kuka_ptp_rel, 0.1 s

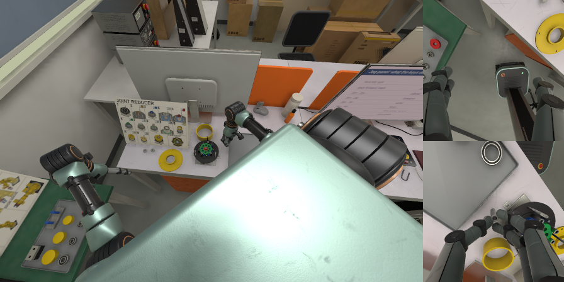R joints -4 27 93 33 -92 -93, 383 -369 139, -6 10 -99, -8 99 10, 0, tips 0 -9 146, 12 12 147, -12 5 145. L joints 17 -6 93 -7 -110 81, 502 199 243, 0 0 -100, -16 -99 0, 126, tips 0 75 145, 12 -74 147, -12 -74 147. Torso joints 892. Base. Camera 106 -41 886, 39 -30 -87, -60 -80 0

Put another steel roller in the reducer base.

R: PTP_REL {A1 3.94, A2 -4.08, A3 -2.18, A4 -4.45, A5 -2.71, A6 -8.40}
R: GRIP(0.0)
